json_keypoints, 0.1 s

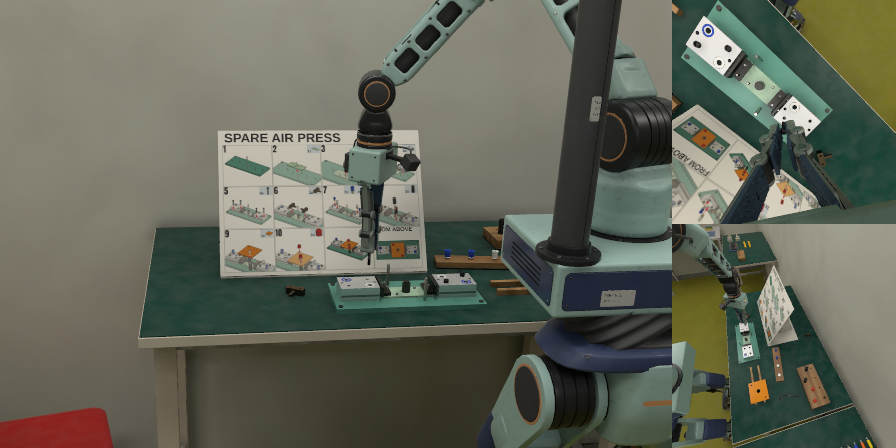R 324 336 114, 0 0 -100, -84 54 0, 8. Base. Camera -1107 630 649, 93 -15 -33, -15 -99 3
{"arm": {"points": [324.3, 335.7, 233.9, 335.9, 328.2, 113.9, 311.9, 343.6, 114.0]}, "base": [0.0, 0.0, 0.000]}

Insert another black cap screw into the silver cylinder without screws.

{"arm": {"points": [323.9, 337.5, 226.9, 332.0, 333.4, 106.8, 315.0, 344.0, 107.0]}, "base": [0.0, -0.1, 0.000]}
